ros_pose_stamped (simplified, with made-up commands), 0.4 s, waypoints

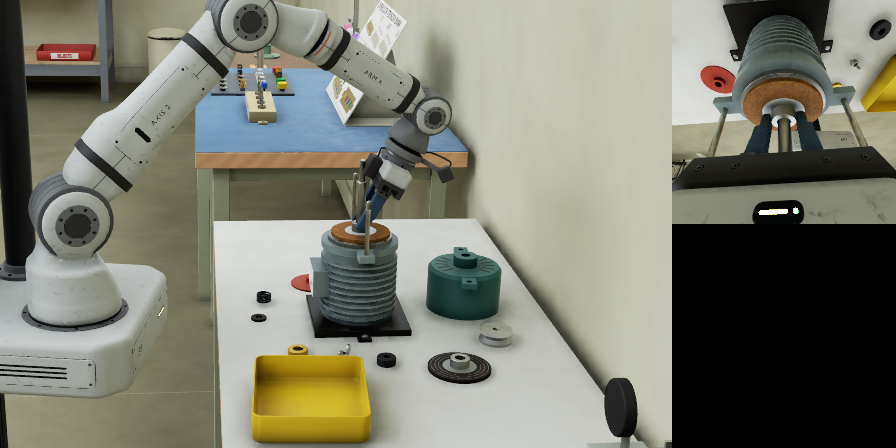R 500 251 905, -46 -8 -88, 18 -98 0, 32. Base. Camera 558 -1609 1531, -5 95 -32, 100 6 3
pose: {position: {x: 0.5004, y: 0.2505, z: 0.9050}, orientation: {x: 0.966, y: 0.087, z: -0.241, w: 0.019}}
gripper: {position: 0.0319}
base: {forward: 0.0000, left: 0.0000, turn_left: 0.000}

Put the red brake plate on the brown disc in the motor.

pose: {position: {x: 0.5005, y: 0.2505, z: 0.9038}, orientation: {x: 0.966, y: 0.087, z: -0.241, w: 0.019}}
gripper: {position: 0.0461}
base: {forward: -0.0001, left: 0.0000, turn_left: 0.000}
